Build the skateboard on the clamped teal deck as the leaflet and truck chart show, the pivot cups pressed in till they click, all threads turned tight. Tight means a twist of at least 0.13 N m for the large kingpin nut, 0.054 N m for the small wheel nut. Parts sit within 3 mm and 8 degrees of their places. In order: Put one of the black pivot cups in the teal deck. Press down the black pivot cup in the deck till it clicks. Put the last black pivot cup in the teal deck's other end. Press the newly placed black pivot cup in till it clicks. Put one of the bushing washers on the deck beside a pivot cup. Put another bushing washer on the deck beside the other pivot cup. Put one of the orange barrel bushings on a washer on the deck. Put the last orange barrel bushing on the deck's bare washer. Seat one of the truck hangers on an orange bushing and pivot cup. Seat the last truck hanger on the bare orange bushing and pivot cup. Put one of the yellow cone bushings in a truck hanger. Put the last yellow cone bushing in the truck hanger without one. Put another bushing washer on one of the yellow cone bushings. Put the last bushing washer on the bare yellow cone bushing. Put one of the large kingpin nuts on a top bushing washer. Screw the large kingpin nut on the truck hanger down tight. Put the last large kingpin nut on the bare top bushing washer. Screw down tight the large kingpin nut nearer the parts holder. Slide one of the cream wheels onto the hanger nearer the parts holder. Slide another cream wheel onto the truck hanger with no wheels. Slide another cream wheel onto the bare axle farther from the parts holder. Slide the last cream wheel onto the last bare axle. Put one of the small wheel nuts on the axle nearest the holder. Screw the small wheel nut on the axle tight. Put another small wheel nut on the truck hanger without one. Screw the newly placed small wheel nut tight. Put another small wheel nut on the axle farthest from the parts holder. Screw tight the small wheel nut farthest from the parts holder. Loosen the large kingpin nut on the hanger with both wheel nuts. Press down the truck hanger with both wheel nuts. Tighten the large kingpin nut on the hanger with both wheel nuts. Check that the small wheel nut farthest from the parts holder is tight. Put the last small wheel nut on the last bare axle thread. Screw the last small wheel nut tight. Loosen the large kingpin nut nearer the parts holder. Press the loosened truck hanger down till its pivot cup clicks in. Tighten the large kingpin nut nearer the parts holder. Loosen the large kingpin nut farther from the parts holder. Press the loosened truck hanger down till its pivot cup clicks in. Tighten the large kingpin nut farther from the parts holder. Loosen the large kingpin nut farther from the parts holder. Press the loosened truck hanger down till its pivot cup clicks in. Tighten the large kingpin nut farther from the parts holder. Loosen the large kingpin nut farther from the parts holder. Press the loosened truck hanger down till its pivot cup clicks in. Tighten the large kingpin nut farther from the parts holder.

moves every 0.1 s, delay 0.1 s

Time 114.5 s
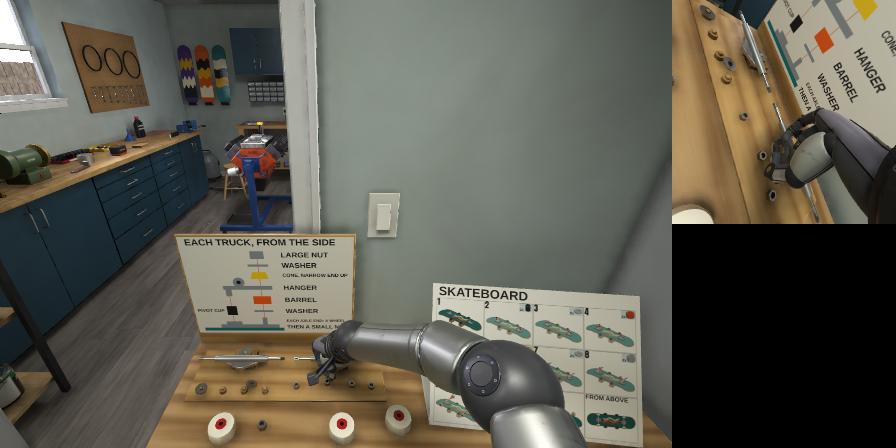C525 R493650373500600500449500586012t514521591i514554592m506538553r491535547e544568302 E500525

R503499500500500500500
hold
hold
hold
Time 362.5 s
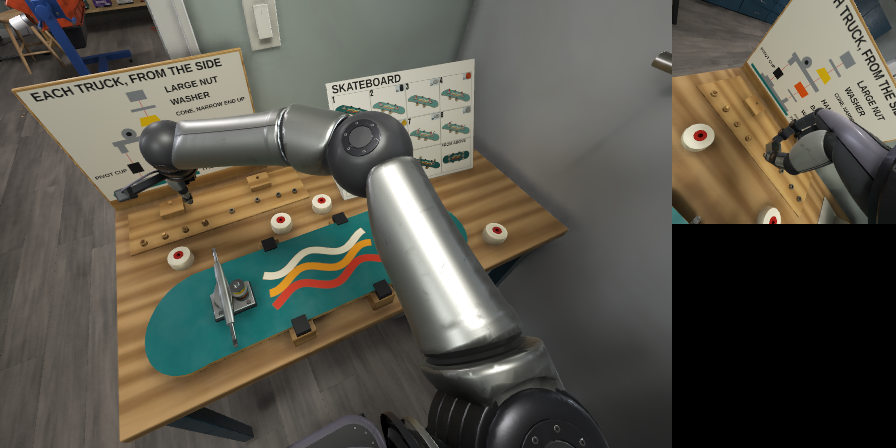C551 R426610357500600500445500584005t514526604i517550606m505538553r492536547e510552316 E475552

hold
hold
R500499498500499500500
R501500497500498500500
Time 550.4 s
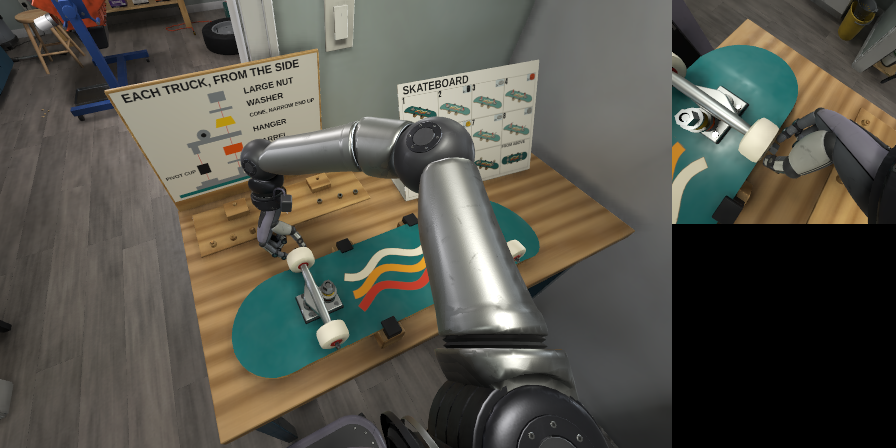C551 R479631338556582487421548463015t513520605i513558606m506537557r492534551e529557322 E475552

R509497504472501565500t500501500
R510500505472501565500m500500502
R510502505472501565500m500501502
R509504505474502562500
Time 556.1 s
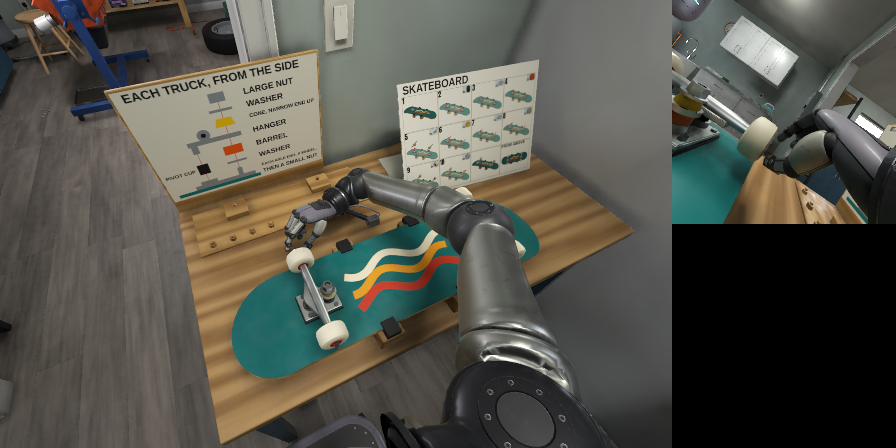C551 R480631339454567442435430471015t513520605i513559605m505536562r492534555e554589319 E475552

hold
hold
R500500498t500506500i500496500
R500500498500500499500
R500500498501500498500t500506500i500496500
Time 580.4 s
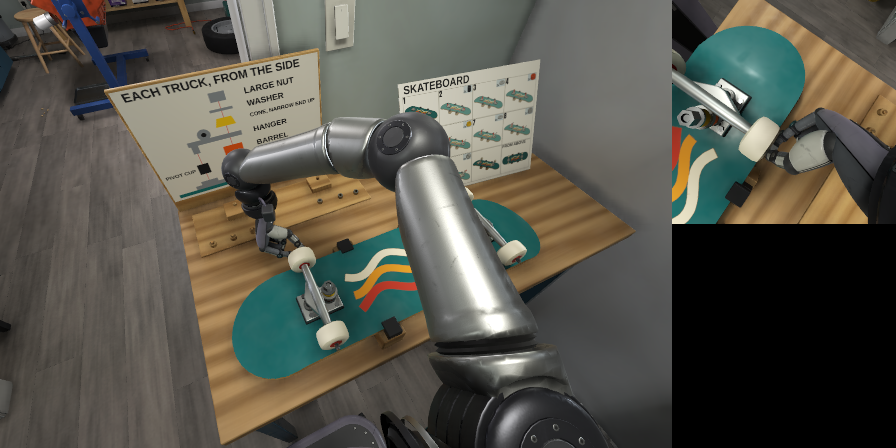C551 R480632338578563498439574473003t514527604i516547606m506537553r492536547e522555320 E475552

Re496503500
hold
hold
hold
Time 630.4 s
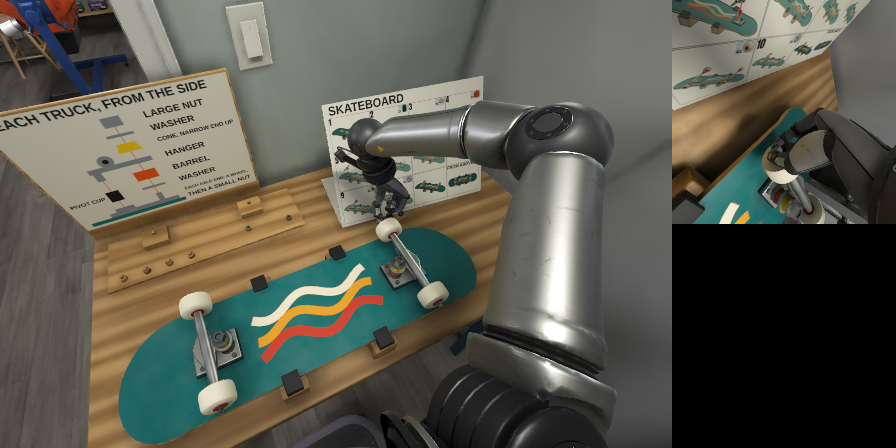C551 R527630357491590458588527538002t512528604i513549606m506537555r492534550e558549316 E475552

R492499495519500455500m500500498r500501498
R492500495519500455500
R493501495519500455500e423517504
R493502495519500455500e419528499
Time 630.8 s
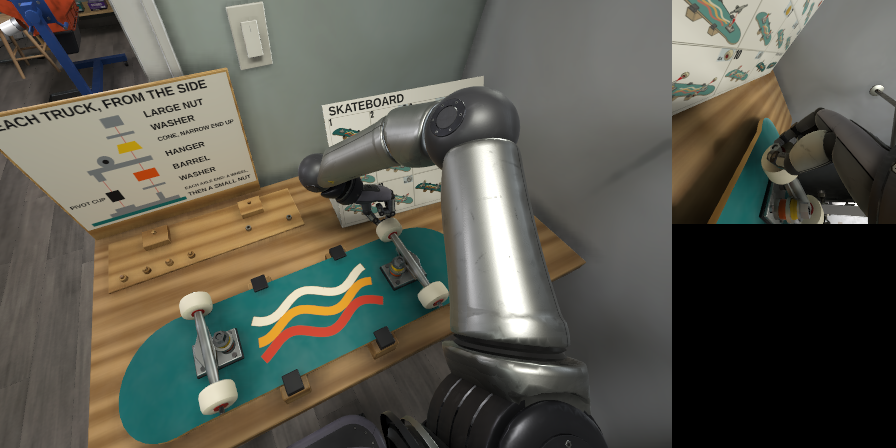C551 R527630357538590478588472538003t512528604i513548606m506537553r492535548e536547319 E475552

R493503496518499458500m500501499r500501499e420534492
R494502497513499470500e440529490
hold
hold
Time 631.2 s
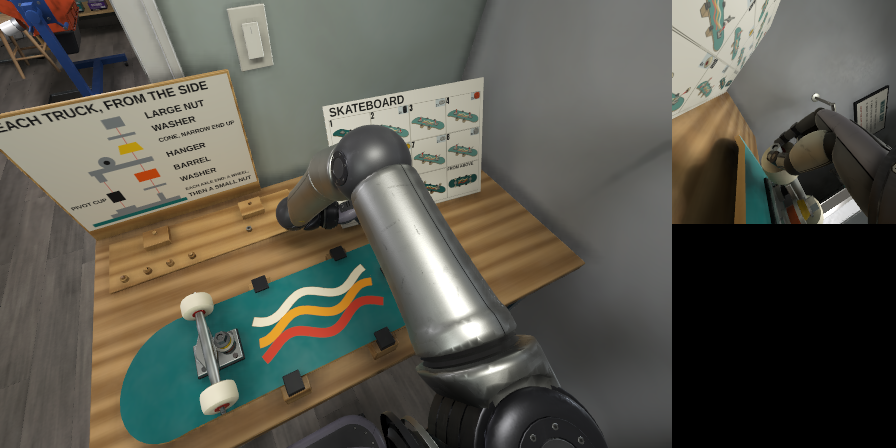C551 R527631357573568494566431529003t512528604i513548606m506538553r492536547e511557318 E475552

R499500498501500499500
hold
hold
hold
R499499498499500501500t501505499i501493498
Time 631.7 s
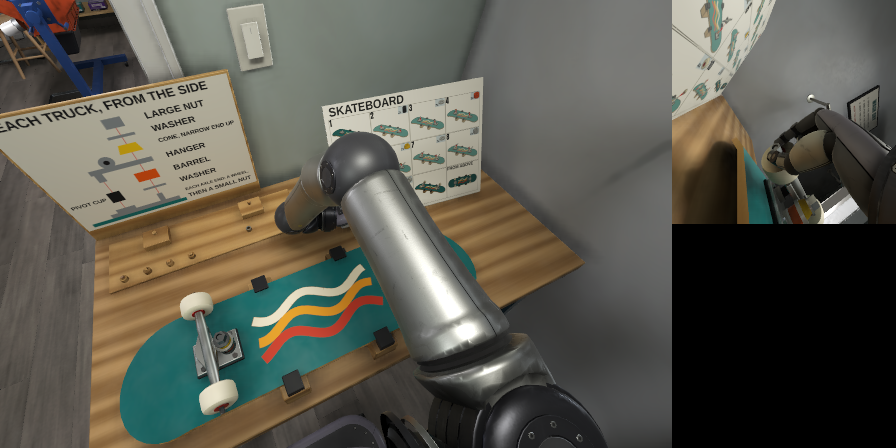C551 R526631357575566495564429528003t512528604i513548606m506538553r492536547e508559317 E475552

R499499498498500503500t500499500i500499500e499494498
R499498499497500508500t500498500i500501500e500487497
R501498499494500514500t500497500i500502500
R504497500488501527500t500496500i500503499
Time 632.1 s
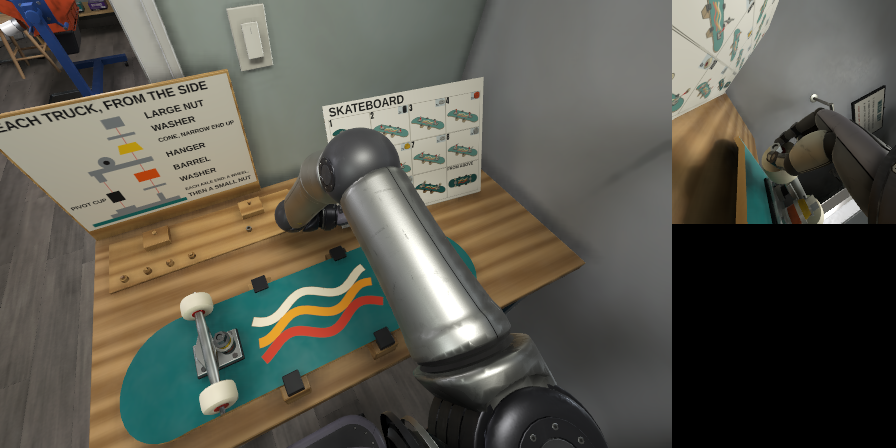C551 R526631357571570494568433530006t512527604i513551607m506538553r492536547e508557316 E475552

R506496501482501541500t500493500i499509499m500500502r500499502
R507496502478501552500t500495500i499509498m500499505r500499504
R507496502477500557500t500498500i499506499m500499504r500500505
R507498502477500558500i500501500m499499506r500499505
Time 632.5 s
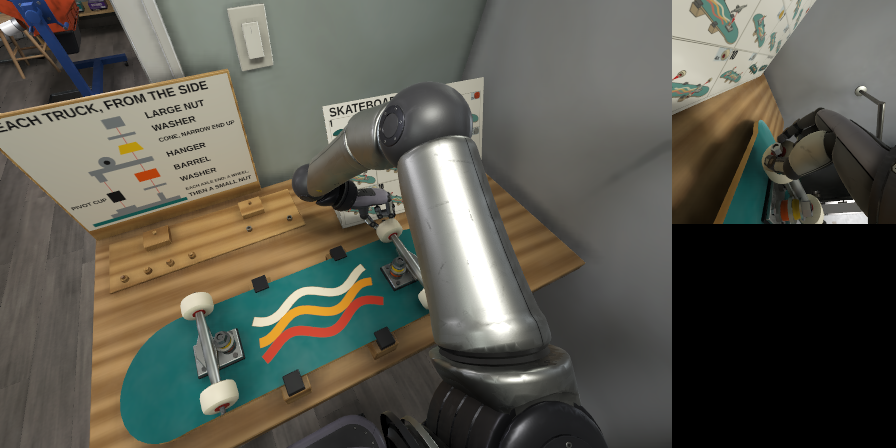C551 R527631357534591476589477539015t512521604i512558605m506537556r492535549e523545317 E475552

R506499503477500558500t500500501m499500505r500499504
R506501503476500557500t501507499i501495499m500500505r500499503
R507503503476500557500t501500500i500499500m500500502r500500503
R507505502476500557500m500500502r500500502
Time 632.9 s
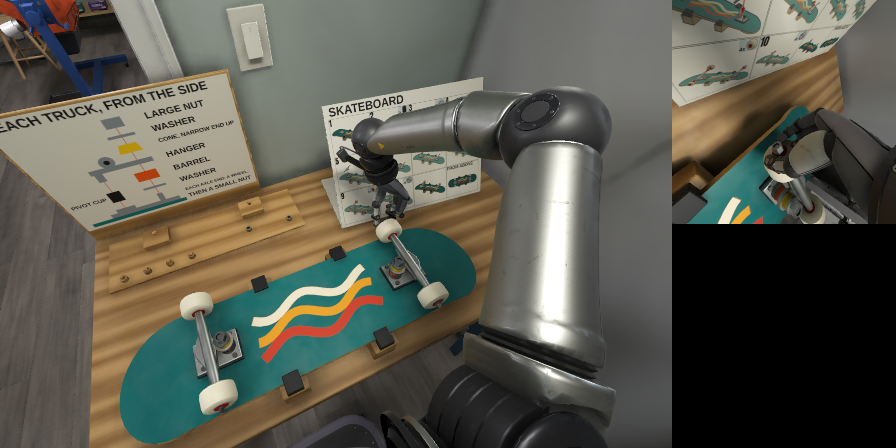C551 R527631357474583450581547535011t512523604i513557605m505537561r492534554e554545316 E475552

R506506502476501558500t500496501
R505507502476501558500
R504507501478501555500
R502505500485500540500
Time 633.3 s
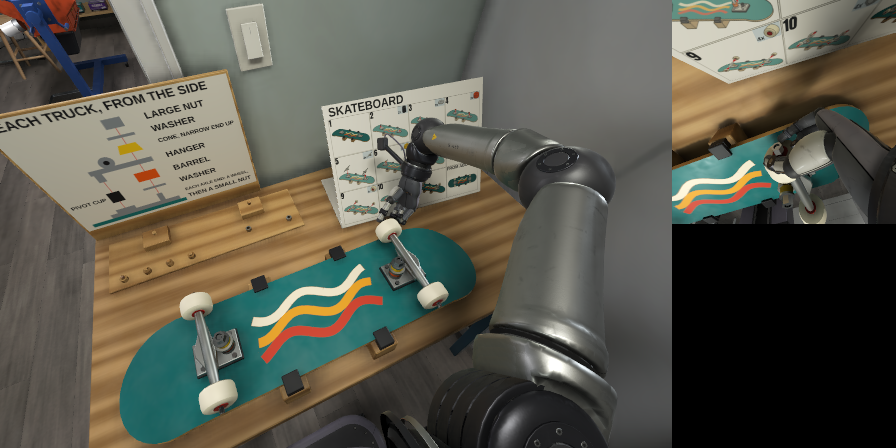C551 R527632357434533433534593513015t513520605i513558605m505537562r492534556e567562315 E475552

hold
hold
hold
hold
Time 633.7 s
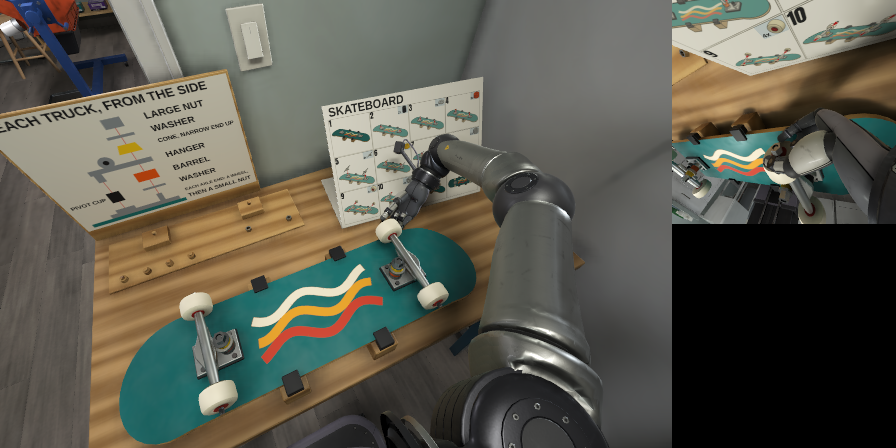C551 R528632357428508431508600503015t513520605i513558605m505537562r492534556e565574317 E475552

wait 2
R500499499t500506500i500496500
R500499500500500499500t500507500i500495500
R500499500501500498500i500495500
Rt500506500i501495500e504501498
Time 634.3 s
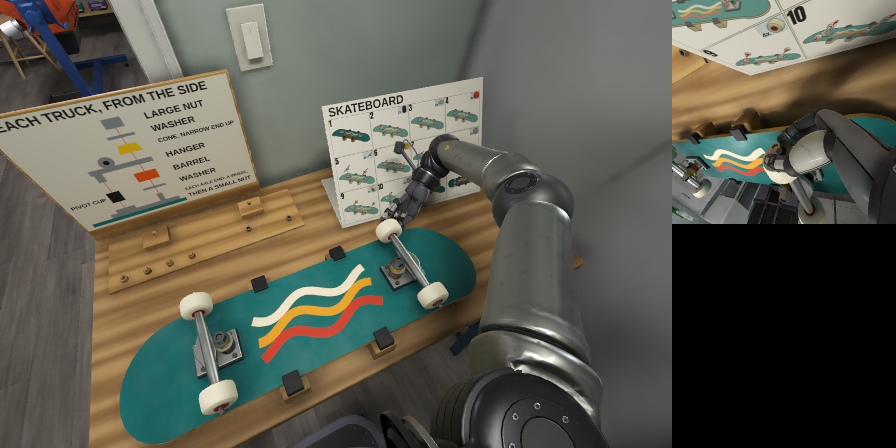C551 R528632357428508431508600503010t513524605i513556605m505537562r492534556e565574317 E475552

R499499499501500498500t500505500i501495500
R499499499501500498500t500500499i501495500
R500499499501500498500i500495500
R499499499502500496500t500504499i500498500
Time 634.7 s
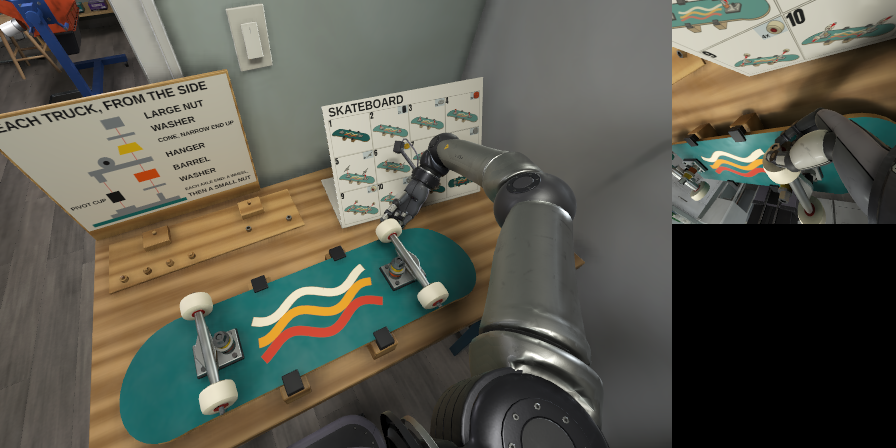C551 R528632358428510431510599504004t513527605i514551606m505537563r492534556e565574317 E475552

R499496498506500486500t500510498i500496498m500500499r500500499e514489493
R498494498511500475500t501514497i501492497m500500497r500500497
R498493498515500465500t502516496i502490496
R496493498518500459500t502514496m500500497
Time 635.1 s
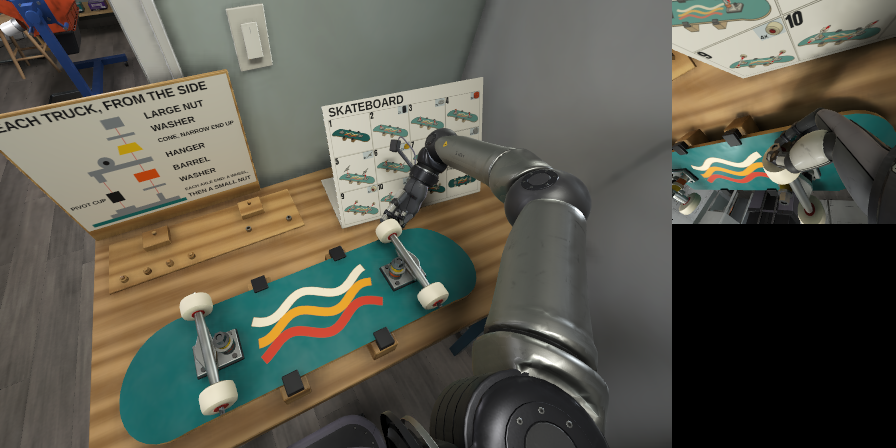C551 R528632357431523432523597509003t512528605i513549605m505537562r492534555e568570315 E475552

R496493497519500456500t501513496i502489496m500500497r500500498e495461497
R495493497520500455500r500500498
R494494497520500454500m500500497r500500498
R494495496520500454500
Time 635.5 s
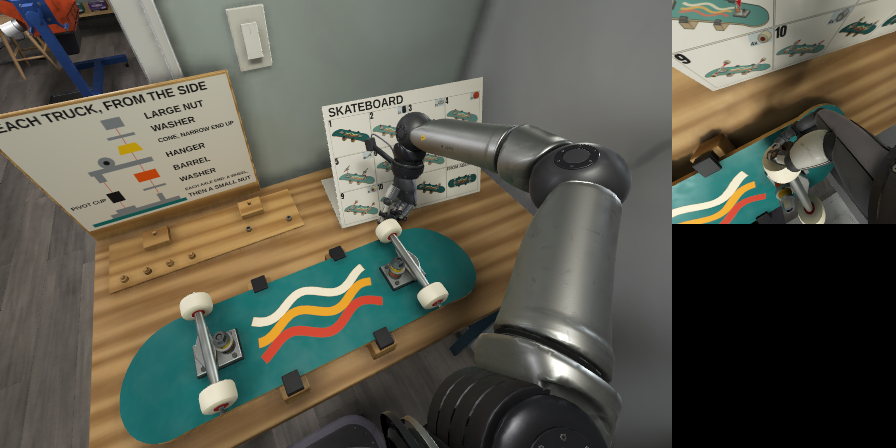C551 R528631357452565441564572527002t513529605i514549605m505537558r492534552e568558314 E475552

R493496496520499454500m500500498r500500498
R493497496520499454500m500500498r500500498
R493498496519499454500
R493499496519500454500m500500498r500501498
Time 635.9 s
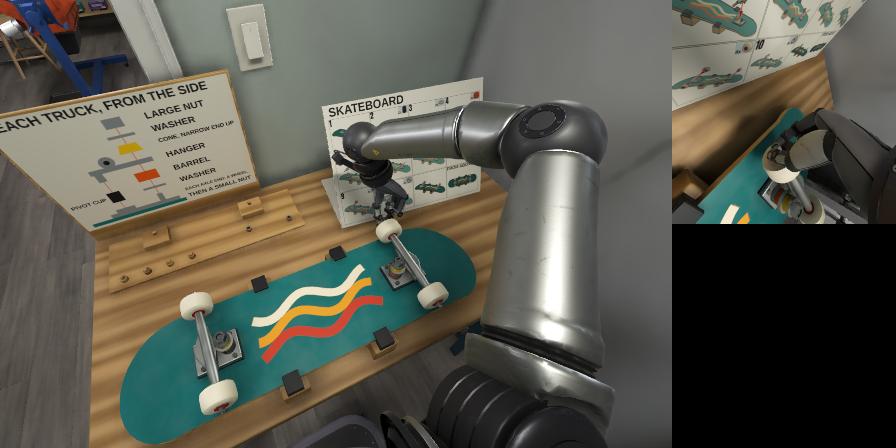C551 R527631357495591460589522539002t512529605i514550605m505537556r492534550e554548317 E475552

R493500496520500455500
R493501496520500455500
R494502496520499455500e416526497
R494503496518499457500m500501499r500501499e414534490
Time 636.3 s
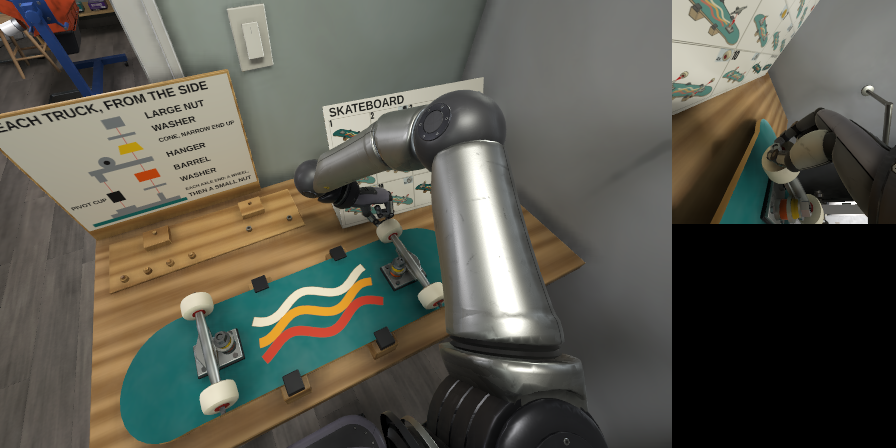C551 R527631357543588480586466538002t513529605i514549605m505537554r492535548e530549320 E475552

R495502497514499469500e435526487
hold
hold
hold
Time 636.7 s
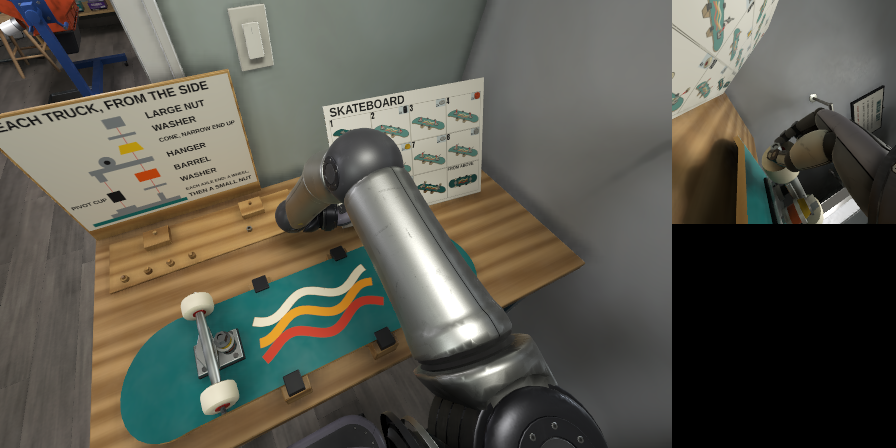C551 R527631357574567495565430529002t512529605i514550605m505538553r492536547e508558317 E475552

hold
R500499499499500501500t501509497i501491497
R500498499498500503500t500503499i500497499
R500498499497500507500t500499500i500501500
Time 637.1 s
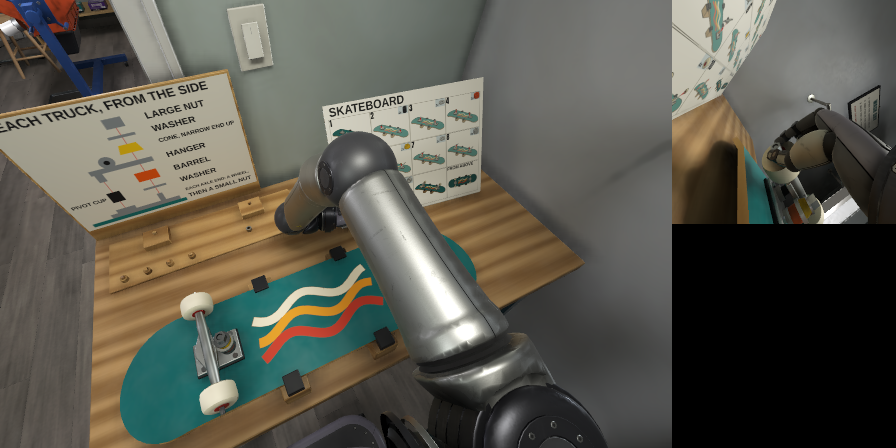C551 R526631357574567495565430529002t513529605i514550605m505538553r492536547e507558317 E475552

R502497500494501514500t500498500i500502500
R505497500487501530500t500497500i500503500
R507496502480501546500t500496500i500504500
R508496502475500559500t500492500i499506500m500498503r500499504
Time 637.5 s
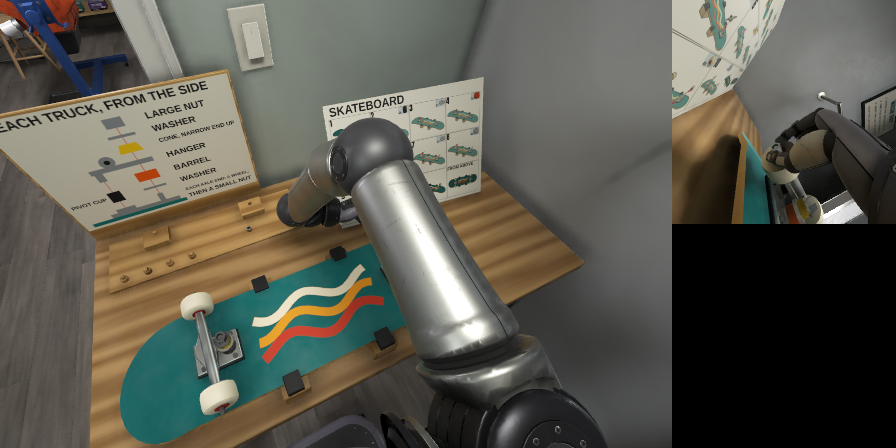C551 R527631357564576489575442533006t512527605i513552606m505538553r492536547e513553317 E475552

R508497502474500564500t500494500m500499503r500498505
R507498503473500566500t500496500m500500505r500498506
R507500503473500566500m500500503r500499505
R507503504473500566500m500498504
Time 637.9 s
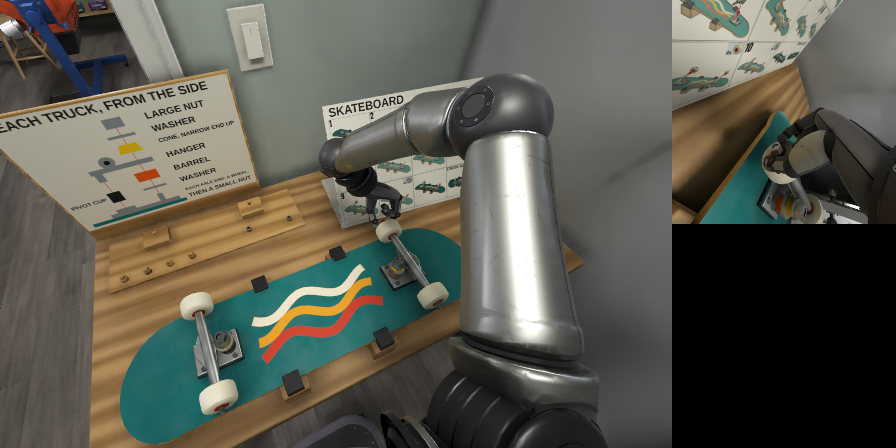C551 R527631357503592462591513539015t513520605i513558606m505537556r492534552e545543317 E475552

R507505503473501566500m500499504r500500502
R507507503473501566500t500501500m500499503r500500501
R506507502474501563500
R504505501482501546500m500501501
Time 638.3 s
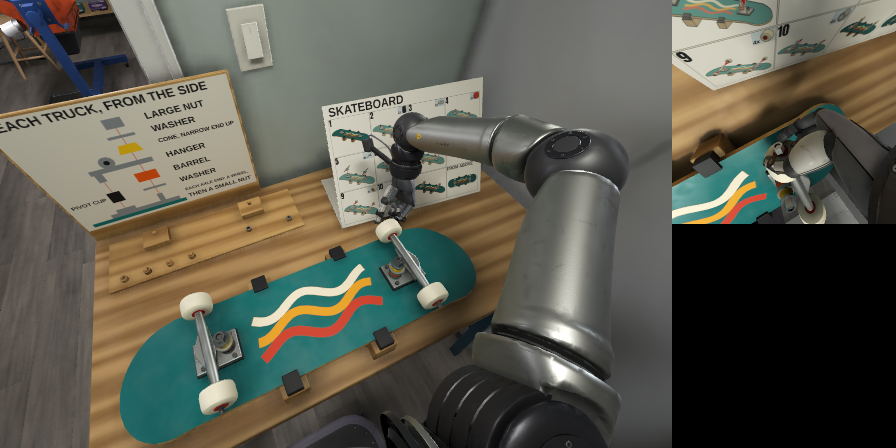C551 R527632357444554437553582522015t512520605i512558606m505536560r492534555e567558315 E475552

R502503500m500501501
hold
Rm500500501
Rm500500501
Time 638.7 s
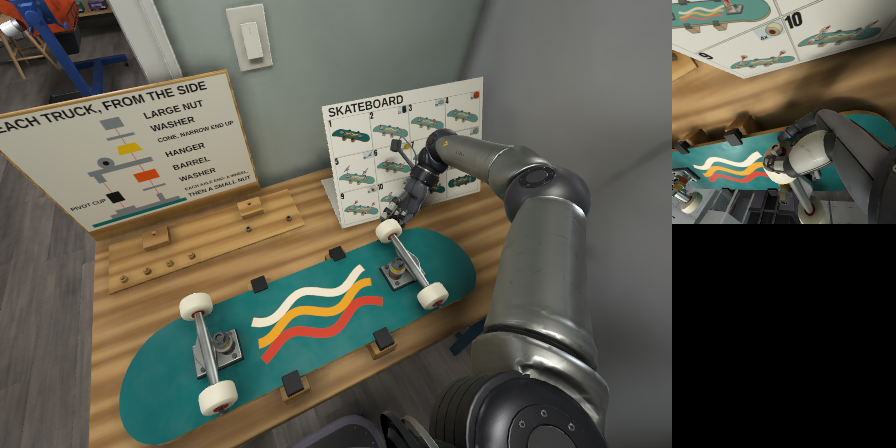C551 R528632357429517432517598507014t513521605i512558606m505536561r492534555e567570316 E475552

R500500499500500500500
hold
hold
R499499499500500499500t500506500i500494500
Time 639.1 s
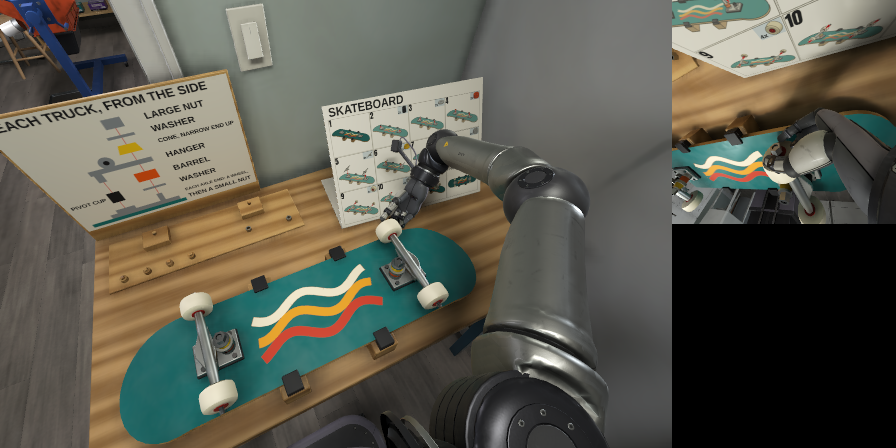C551 R528632357429517432517598507014t513521605i512558606m506536562r492534555e567571316 E475552

hold
R499499499501500498500t500506500i500494500
R499499499501500498500t500506500i501493500
R500499499501500498500t500506500i501494500
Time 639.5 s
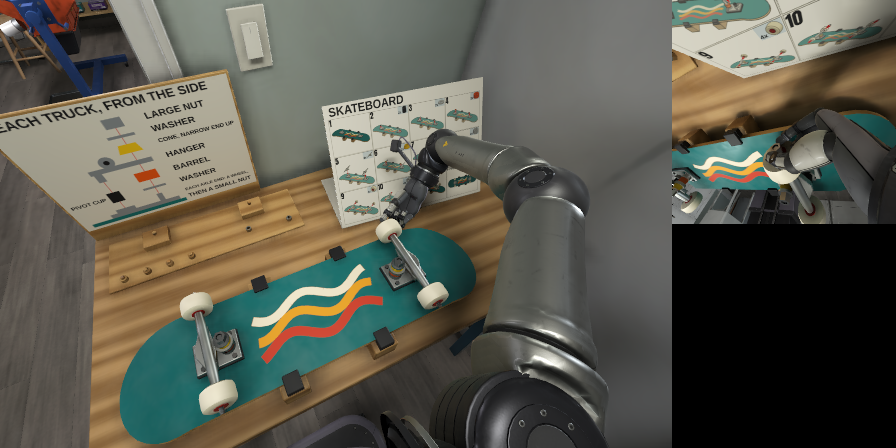C551 R528632357429518432518598507006t513526605i513552606m506536562r492534555e567570316 E475552

R500499499501500498500t500501500i501493500
R499499499501500498500t500505498i500496498e504501497
R499499498502500496500t501509497i501492497m500500499r500500499
R499497498505500487500t501514495i502489495m500500497r500500497
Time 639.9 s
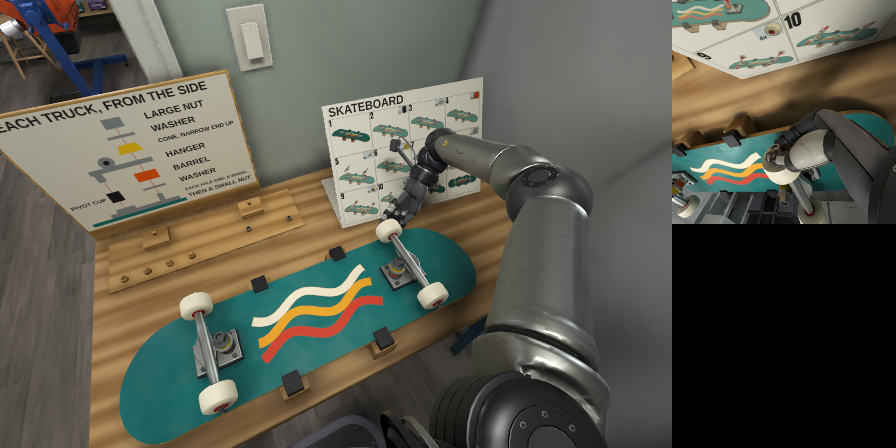C551 R528632357430521432520598509003t513527605i513549606m506536562r492534555e567570316 E475552

R498495498510500476500t501515495i502489496
R497493498514500466500i502489496m500500497
R496493498517500461500t501513496m500500497r500500498
R495493497519499458500r500500498e486459499
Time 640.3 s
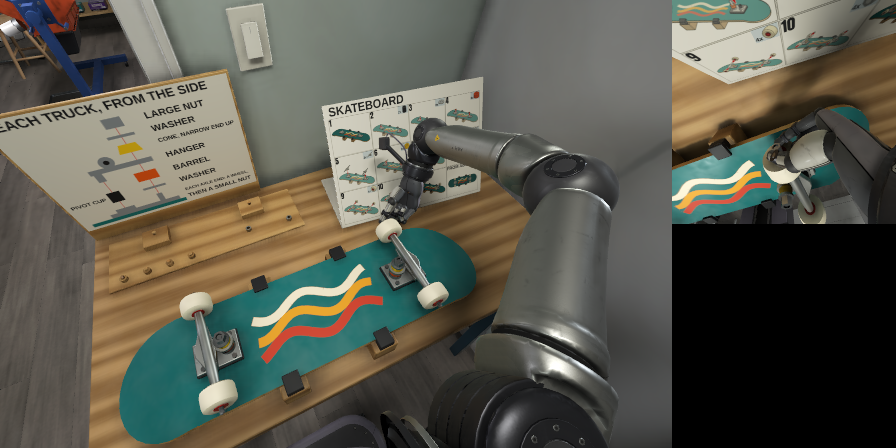C551 R528631357439546436546587519002t513529605i513549606m506536559r492534552e569564315 E475552

R495493497519499457500m500500497r500500498e474458502
R495494497519500456500
R494495496519500456500m500500497r500500498
R494496496519500456500
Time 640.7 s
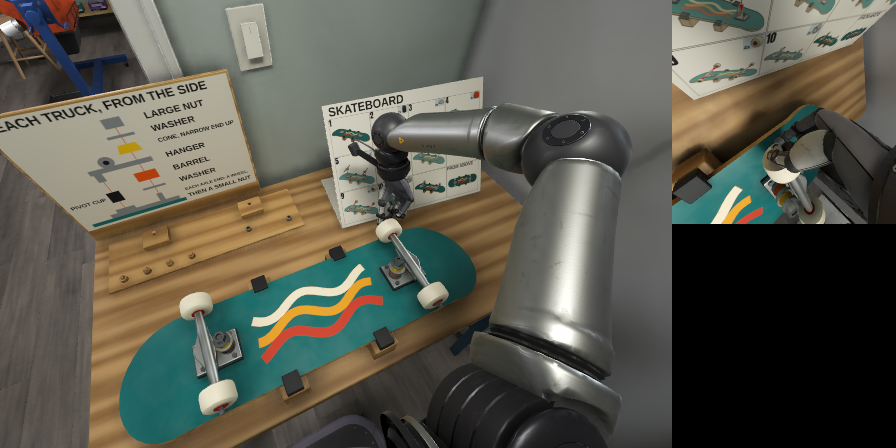C551 R527631357471581449580550534002t512529605i513549606m506537556r492534550e563551315 E475552

R493497496519500457500
R493498496519500457500t502512496m500501498r500501498
R493499496519499457500
R493500496518499456500
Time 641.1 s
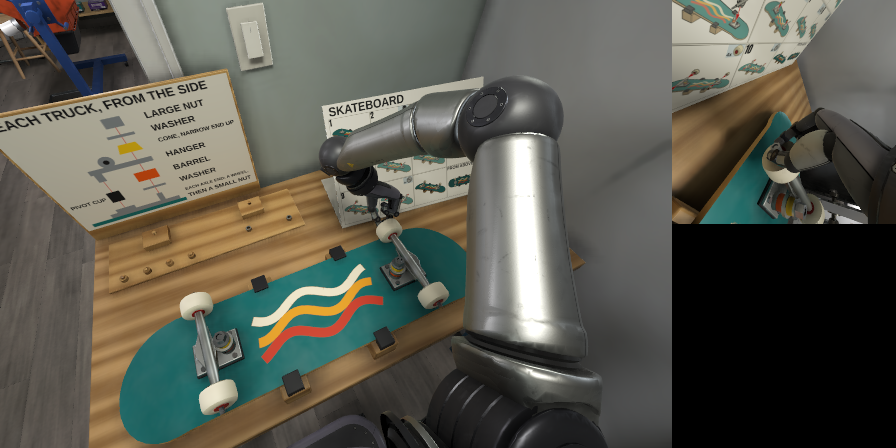C551 R527631357516594469592498540002t513529605i514549606m506537554r492534548e543543317 E475552

R493501496518500456500
R494502496518500457500r500501500
R494502496518500459500e433541494
R495502497513499471500e450533493
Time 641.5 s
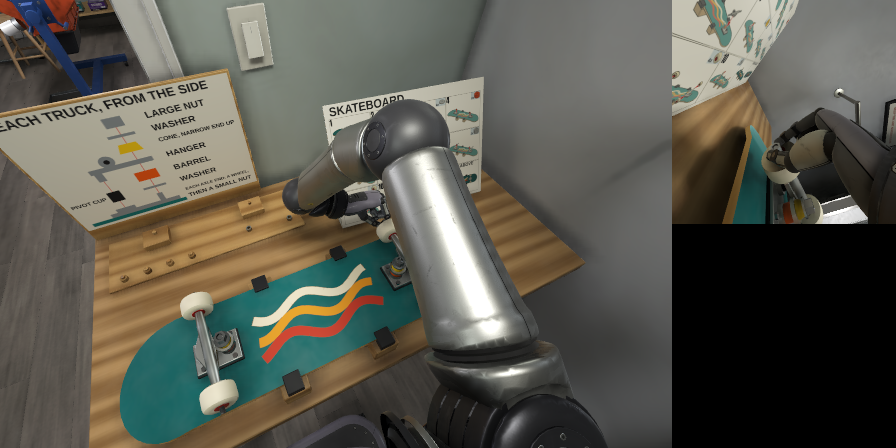C551 R527631357560579488577446534002t513528605i514549606m506538553r492535547e520550318 E475552

hold
hold
R499499498501500499500
hold
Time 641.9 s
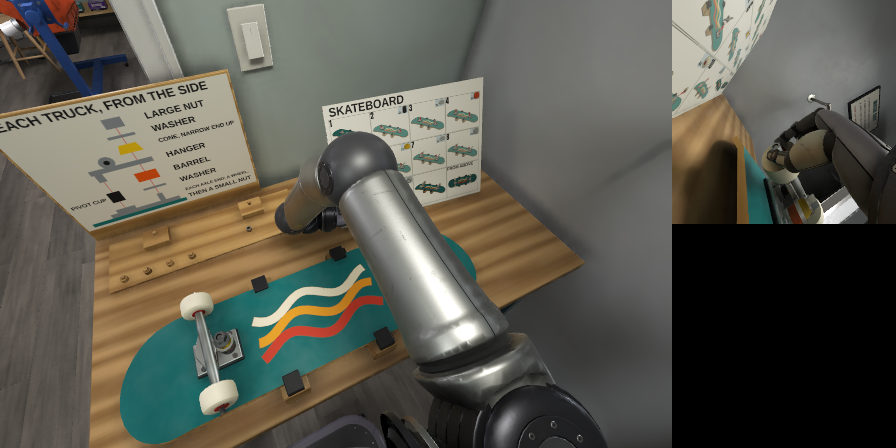C551 R526631356575566495565430529002t513529604i513549606m506538553r492536547e507558317 E475552

hold
R499498499499500501500t501510497i501490496
R499498499499500503500t500504499i500496499
R500498499497500507500t500499500i500501500
R501497499494500514500t500498500i500502500
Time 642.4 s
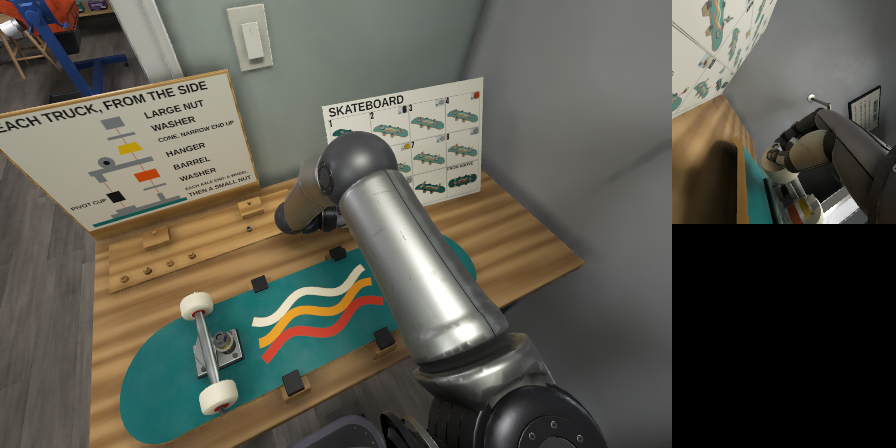C551 R526631356574567494565430529003t513529604i513550606m506538553r492536547e507558317 E475552

R505496500487500530500t500497500i500503500
R507495502480501547500t500496500i500504500
R508496502475501560500t500493500i500507500m500500503r500499503
R508497503473500566500m500500504r500499504
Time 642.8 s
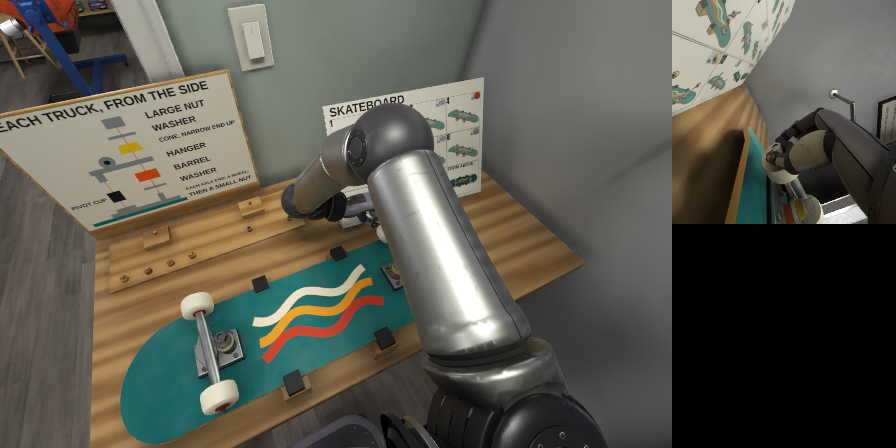C551 R528631357553584484582455536007t513526605i513553606m506538553r492536547e519548318 E475552

R507499503473500568500t500497500i500503500m500498505r500499505
R507501503473500567500t500499500m500499506r500499505
R507503503472500567500r500499504
R507506503472500567500m500501504
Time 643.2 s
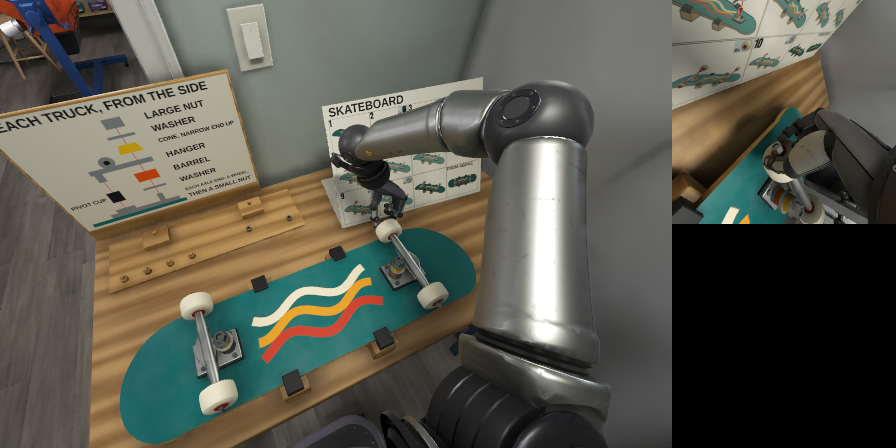C551 R527631357484587454586535537014t513521605i513558606m506536558r492534552e554545316 E475552

R507507503473501566500m500500502
R506508502474501563500r500500501
R504505501482501546500
R502503500490501527500
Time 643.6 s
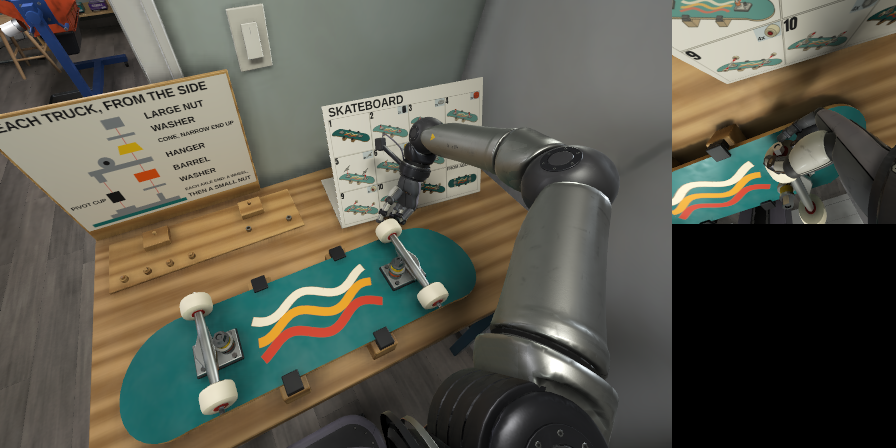C551 R527632357435536433536592514014t513521605i513558606m506536562r492534555e567564315 E475552

hold
hold
hold
hold
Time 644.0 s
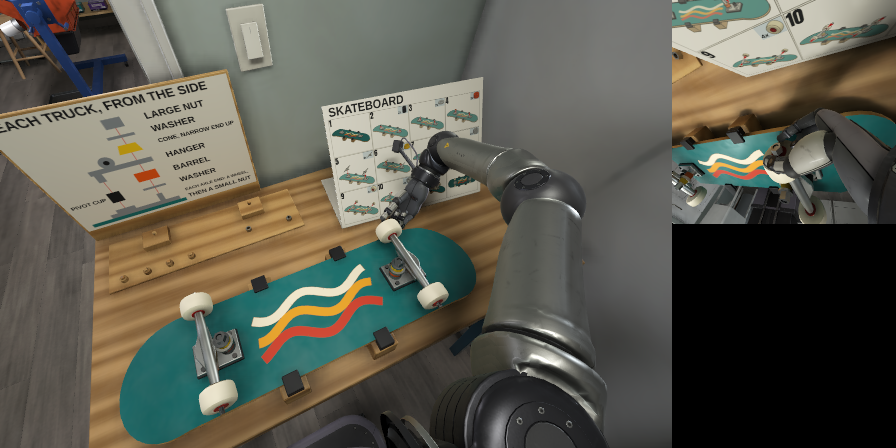C551 R528632357428514432513599506014t513521605i513558606m506536562r492534555e566572317 E475552

hold
R499500499500500499500t500504500i500495500
R500499499501500498500t500506500i500493500
Ri500493500
R500499499501500498500t500505500i500492500
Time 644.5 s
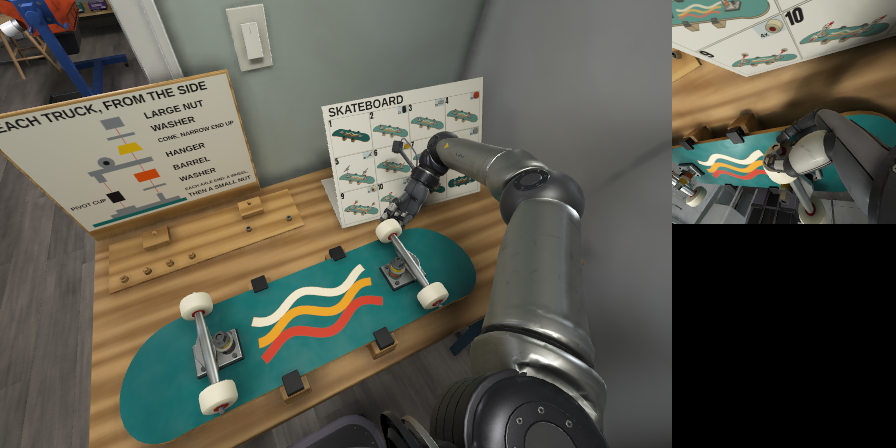C551 R528632357428514432514599506010t513523605i513555606m506536562r492534555e566572317 E475552

R499499499501500498500t500505500i501493500
R499499499501500498500t500505500i501492499
R499499499501500498500t500503499i501494498
R499498499502500496500t501508497i502490496m500500499r500500498
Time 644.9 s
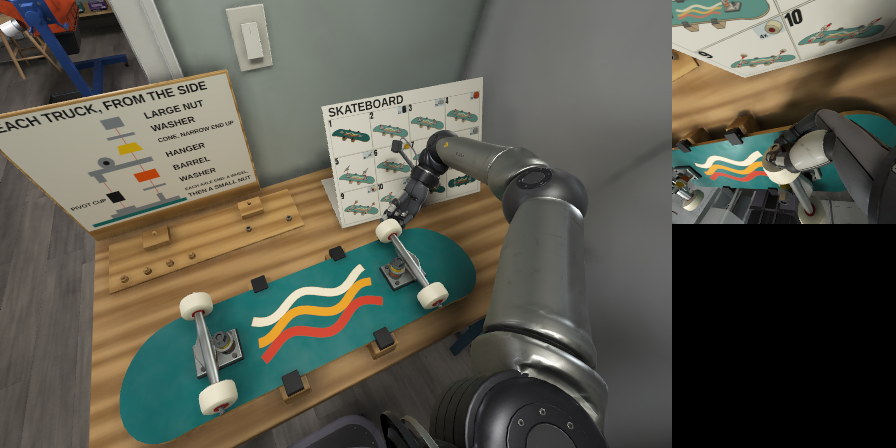C551 R528632357429516432516598507003t513527605i513549607m506536562r492534555e566571316 E475552

R499496498506500487500t501512496i502487495m500500497
R498494498510500476500t501513496i502487495r500500497
R497493498515500466500m500500497
R496493498517499460500t501511496m500500497r500500498
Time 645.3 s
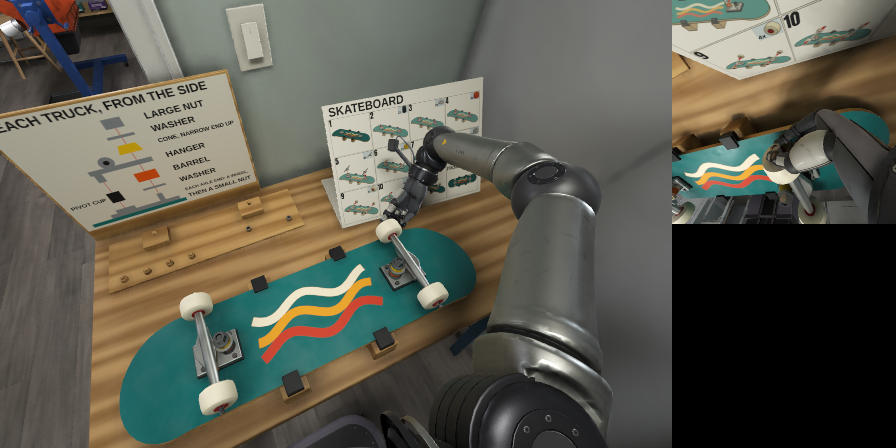C551 R528632357432529433528595512002t513528605i513548606m506536560r492534553e568567315 E475552

R495492497519499457500t502511496r500500498
R494493497519500456500m500500497r500500498
R494494497520500456500
R494495496519500456500m500500497r500500498
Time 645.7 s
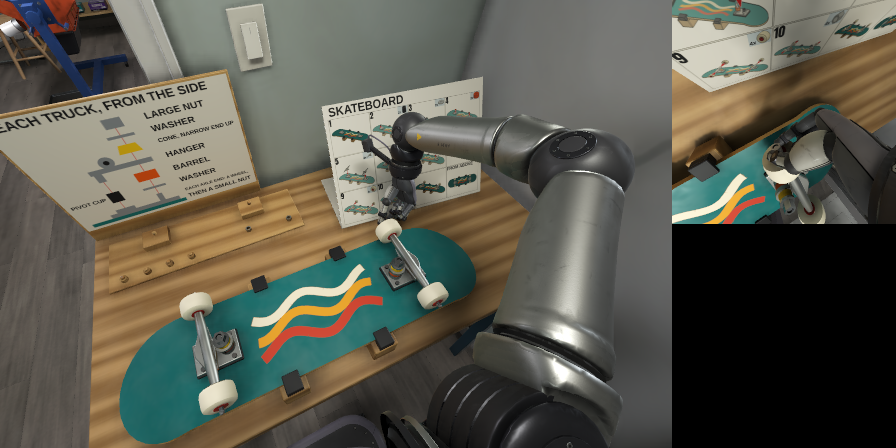C551 R527631357455568442567568529002t512528604i513549606m506536557r492534551e566554314 E475552

R493495496519500455500
R492496496519500455500
R492497496519500455500m500501499r500501498
R492499496519499455500
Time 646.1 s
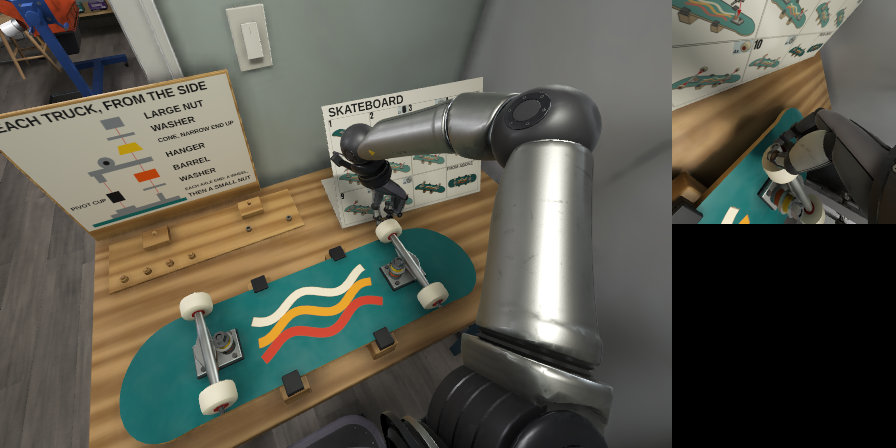C551 R527631357497592461590520539002t513528604i513549606m506536554r492534549e549544316 E475552

R492500496519499455500
R492501496519499455500
R493502496519500456500m500501499r500501499e427537499
R493503496518500458500e429543493
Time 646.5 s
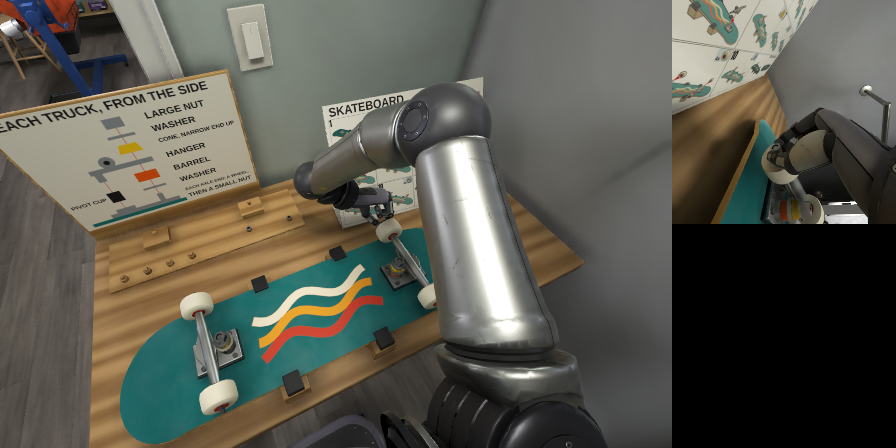C551 R527631357544588481586465538003t513528604i513548606m506537553r492535548e525547318 E475552

R494502497513500470500e448535492
hold
hold
hold
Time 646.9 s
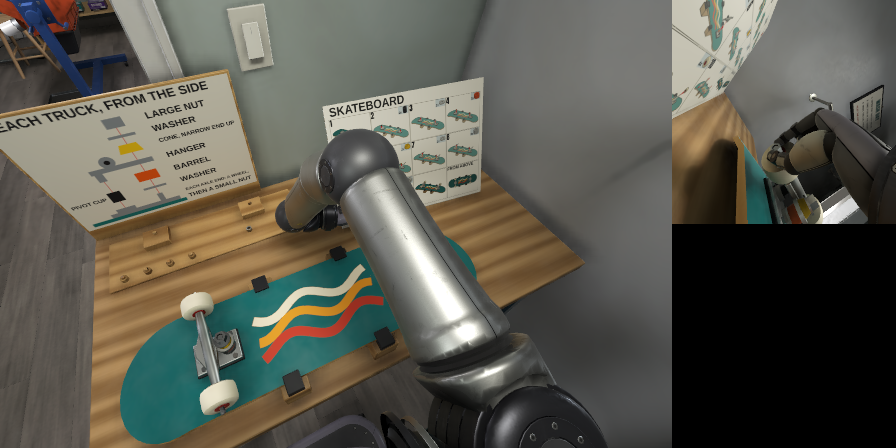C551 R527631357574567494565430529003t512528604i513548606m506538553r492536547e507558316 E475552

hold
R499499499499500501500t502508498i502490496
R499499499499500503500t501503499i501496499
R499498499497500507500t500499500i500501500
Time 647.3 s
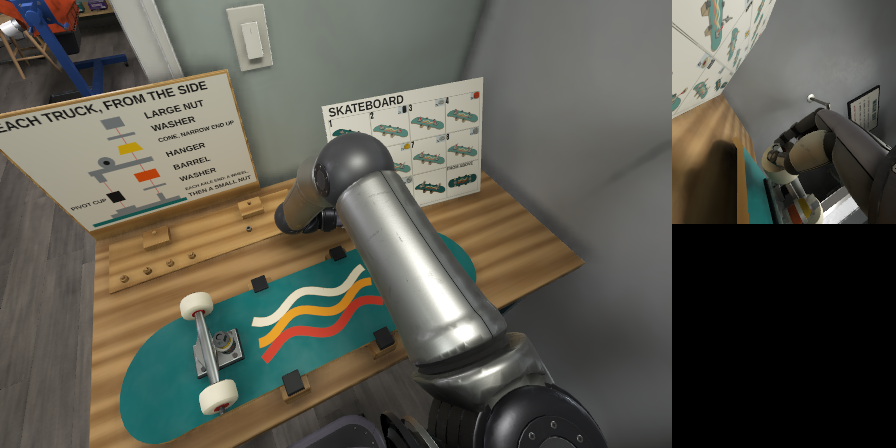C551 R526631357575566495565429529003t512528604i513549606m506538553r492536547e506558316 E475552

R500497500494500514500t500498500i500502500
R503496501488500527500t500496500i499503499
R505496502483500541500t500495500i499503499
R507496502479500551500t500493500i499509499m500498503r500499504
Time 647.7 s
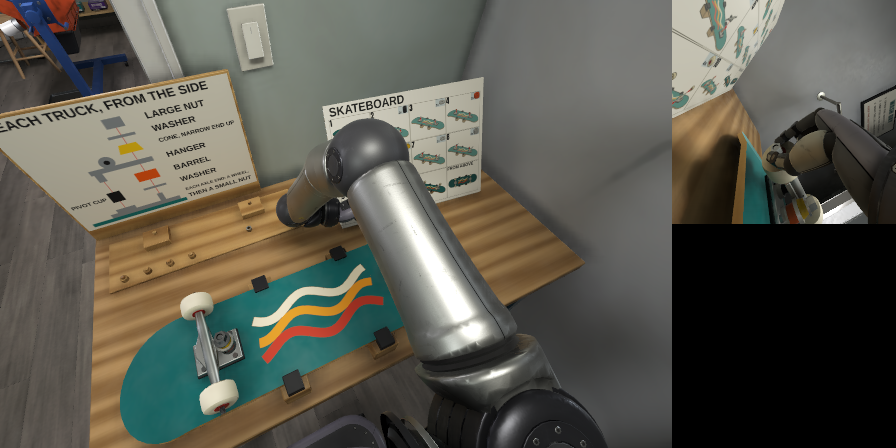C551 R527631357565576490574441533006t512526604i513551606m506538553r492536547e511553317 E475552

R507497502477500556500t500496501i499507500m500497505r500498505
R507498502476500557500i500504500m500499504r500498506
R506500503476500557500m499500505r500499505
R506501503476500557500m499501505r500500504
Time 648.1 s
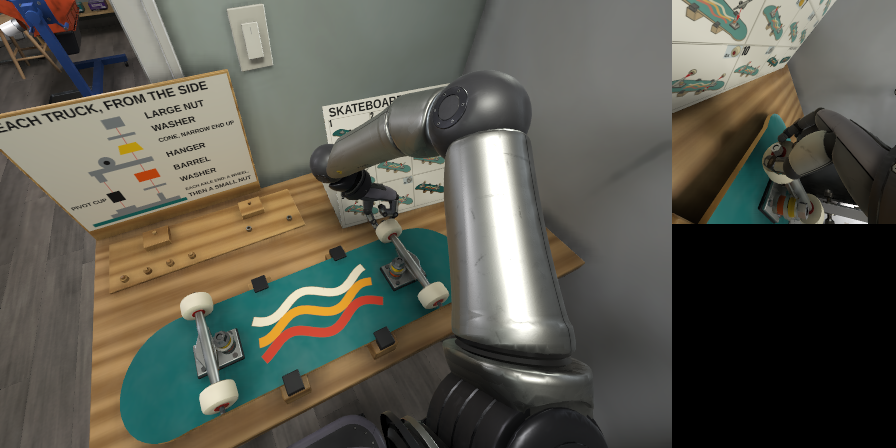C551 R527631357512593466592503540015t512520605i512559605m506536557r492534551e539542317 E475552

R506503503477500557500m500500502
R506504502477501557500m500500502
R506506502476501557500m500500502
R505507501476501557500
